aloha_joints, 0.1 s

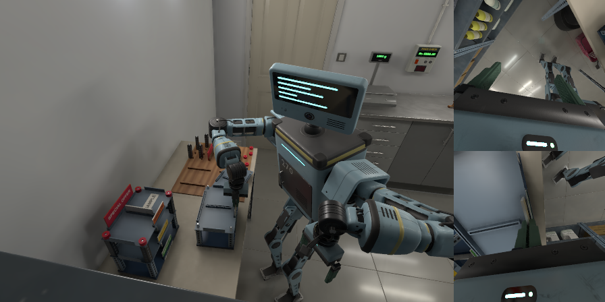R joints 105 22 -98 113 -91 82 -151, 368 -46 165, 0 0 -100, -88 47 0, 3. L joints 24 109 3 131 114 -88 40, 286 392 317, 0 0 -100, 0 -100 0, 110. Torso joints 495. Base. Camera 694 671 1032, -30 -76 -58, -93 37 0
[0.427, 1.906, 0.053, 2.291, 1.986, -1.543, 0.692, 1.00, 1.838, 0.387, -1.717, 1.975, -1.589, 1.436, -2.635, 0.02, 0.495, 0.000, 0.000, 0.000]

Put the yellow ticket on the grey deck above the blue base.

[0.427, 1.906, 0.053, 2.290, 1.986, -1.543, 0.692, 1.00, 1.838, 0.387, -1.717, 1.974, -1.588, 1.437, -2.635, 0.12, 0.495, 0.000, 0.000, 0.000]
